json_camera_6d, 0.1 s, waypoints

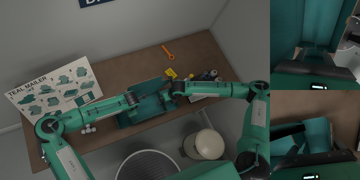R 199 68 1213, -15 37 92, 92 -28 27, 106. L -37 121 1107, -8 34 94, 37 88 -29, 59. Base. Camera 1163, 8 -34 -94
{"right": {"position": [0.199, 0.068, 1.213], "rotation": [-0.355, -0.887, 0.295, 0.922, -0.281, 0.265], "gripper": 0.106}, "left": {"position": [-0.037, 0.121, 1.107], "rotation": [0.928, -0.319, 0.195, 0.365, 0.883, -0.293], "gripper": 0.059}, "base": [0.000, 0.000, 0.000]}

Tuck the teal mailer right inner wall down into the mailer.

{"right": {"position": [0.196, 0.066, 1.207], "rotation": [-0.355, -0.892, 0.279, 0.922, -0.285, 0.262], "gripper": 0.106}, "left": {"position": [-0.039, 0.125, 1.114], "rotation": [0.927, -0.319, 0.198, 0.367, 0.883, -0.294], "gripper": 0.060}, "base": [0.000, 0.000, 0.000]}
